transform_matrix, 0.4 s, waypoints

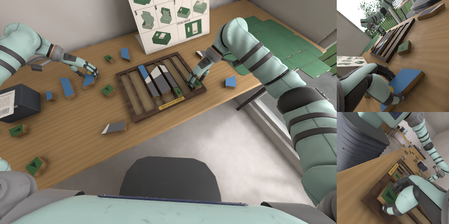R 523 -99 831, -2 2 -100, -48 88 2, 30, tips 13 19 104, 20 61 105, 5 61 105. L 556 408 820, 0 0 -100, -18 98 0, 37, tips 13 -15 104, 20 -65 105, 6 -65 105. Base. Camera 192 5 1240, 41 3 -91, 5 -100 -1
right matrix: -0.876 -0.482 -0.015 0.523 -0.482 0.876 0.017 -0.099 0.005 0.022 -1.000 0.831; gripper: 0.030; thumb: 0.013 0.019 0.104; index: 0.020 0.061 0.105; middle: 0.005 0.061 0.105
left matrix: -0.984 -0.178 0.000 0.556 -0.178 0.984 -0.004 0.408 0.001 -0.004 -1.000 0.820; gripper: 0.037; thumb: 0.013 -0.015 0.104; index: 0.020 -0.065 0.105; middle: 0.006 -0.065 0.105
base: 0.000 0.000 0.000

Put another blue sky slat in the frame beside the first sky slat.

right matrix: -0.876 -0.482 -0.012 0.520 -0.482 0.876 0.003 -0.100 0.009 0.008 -1.000 0.830; gripper: 0.036; thumb: 0.012 0.016 0.104; index: 0.020 0.064 0.105; middle: 0.005 0.064 0.105
left matrix: -0.984 -0.179 0.000 0.557 -0.179 0.984 -0.003 0.408 0.001 -0.003 -1.000 0.820; gripper: 0.022; thumb: 0.014 -0.031 0.101; index: 0.019 -0.056 0.104; middle: 0.005 -0.056 0.103
